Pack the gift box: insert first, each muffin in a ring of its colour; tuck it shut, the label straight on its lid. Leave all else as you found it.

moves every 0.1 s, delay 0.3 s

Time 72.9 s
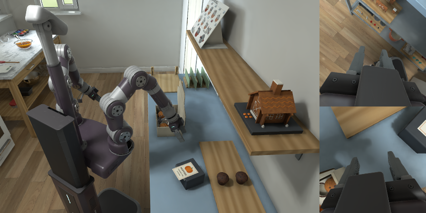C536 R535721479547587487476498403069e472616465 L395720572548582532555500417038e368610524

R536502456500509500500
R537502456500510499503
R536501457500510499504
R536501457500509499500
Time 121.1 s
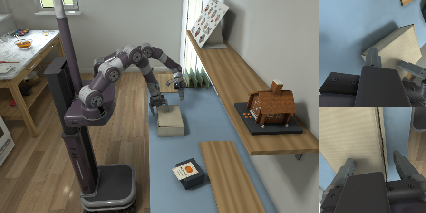C536 R501732554523597502403523494094e460616532 L538722581518576438447455429000e474635603

R498501499500500500500 L474495497490500498500
hold
hold
hold
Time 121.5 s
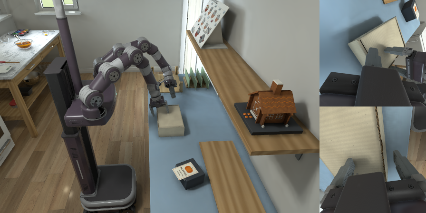C536 R501734554523597502403523494094e461617533 L522718582523560423443444439000e468629611

hold
hold
L498499498
L497499498
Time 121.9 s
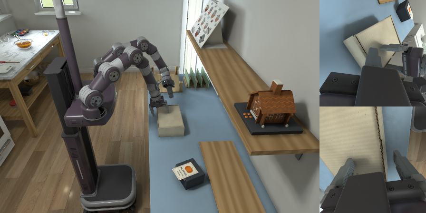C536 R500734554523597502403523494094e461617533 L520718581523557421443442441000e468629612

hold
hold
hold
R498479499 L502499495500507500500
R498460497 L504499491500514500500
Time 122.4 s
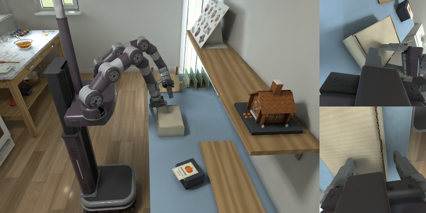C536 R500734554523597502403523494094e461617533 L519718581523557421443442441000e468628611

R498466484500499496500 L504499491500514500500
R496483470501499491500 L503499492500512500500
R494491464501498490500 L502499493500510499500
R492492462501498490500
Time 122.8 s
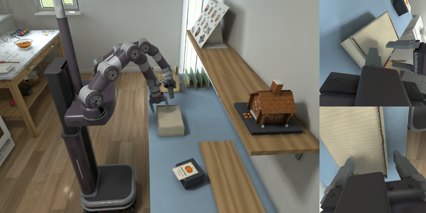C536 R501724553524597502403524494094e458611530 L520718579512557419436442449000e470631611

R493493461501499489500e469503465 L500499498500501500500e502503500
R491494456501499488500e483504480 Le500502499
R491493452501498486500
R492493453502497486500
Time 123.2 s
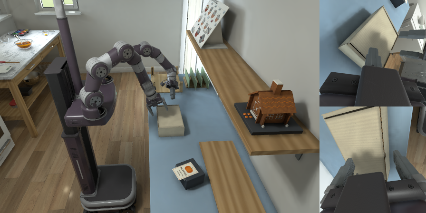C536 R499720538538592505408538492094e450606520 L522718577503557418431442457000e472636609

R491496461502498489500
R493497469501499492500
R495496471500499492494e490502484 L499499500
R494497464500499492500e499499483
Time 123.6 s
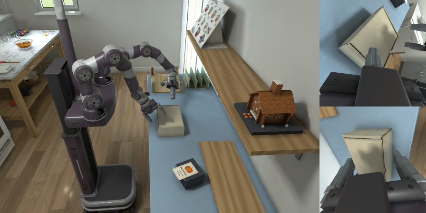C536 R496718520554584508417555490094e439606505 L522718577503557418431442457000e472637609

R492498455500499493492e509497479 Le500500500
R490500450500499494500e517498473 Le499501500
R489501448500500494492e521501466 Le498501500
R489502447500500494500
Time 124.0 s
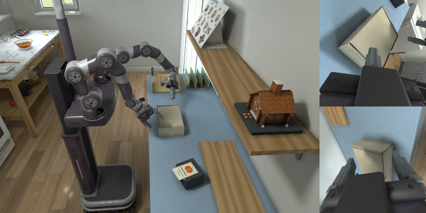C536 R493716506564576510424564490080e433607497 L522717577503557418431442457000e473637609

R489502447500500494492
R488503448500500495500
R489502448500500495492
R490502447500500495500
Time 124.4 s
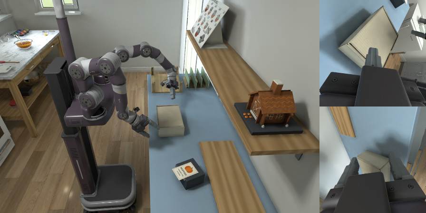C536 R489717485570571513430571490064e440607482 L522718577503557418431442457000e472637609

R490503447499499495492
R489503447499499494500
R489502447500500494492
R489502447500500495500
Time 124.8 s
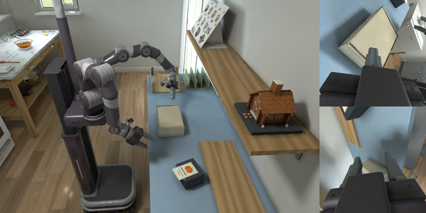C536 R485718463575565514436576490048e436611462 L522718577503557418431442457000e472637609

R489502448500500495492e486513464 Le499501500
R489502448500500495500
R490502449499500495500
R493501466499500497500
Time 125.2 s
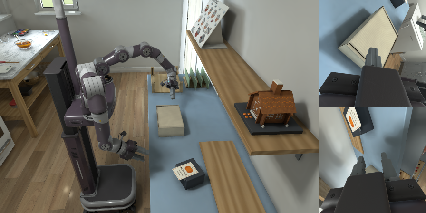C536 R480719441580558516443582490032e429617445 L522718577503557418431442457000e472637609

R497500487
hold
hold
hold
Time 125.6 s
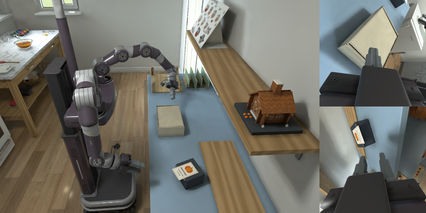C536 R477720424583553517448585490032e423623433 L522717577503557418431442457000e472637609

hold
hold
R499499501 L498499501
L499499502
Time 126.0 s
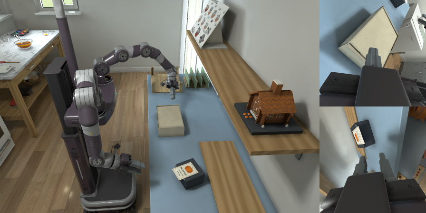C536 R477720424583554516447584490032e423623433 L522718577503557418431442457000e472637609

hold
L499499501
hold
B500497503
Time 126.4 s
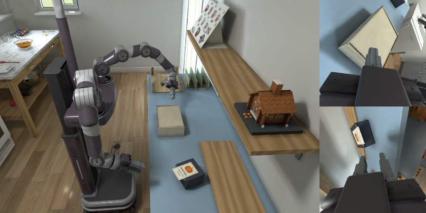C536 R477720424583554516447584490032e423623433 L522717577503557418431442457000e472637609

B502487515
B506473533
L500499497501500500500 B509459549
B511452557
B511451558
